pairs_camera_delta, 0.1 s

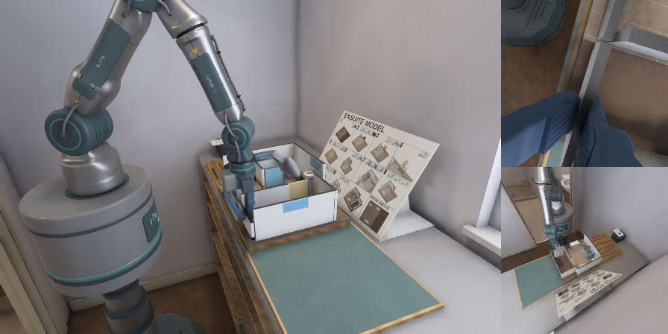R -10 140 864, 8 91 41, 95 -19 24, 7. Base. Camera 562, -7 -91 -41

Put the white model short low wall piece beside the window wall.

position x=+1 y=+2 z=+3 rotation rx=-0.1 ry=+0.0 rz=+0.0 grip=-7
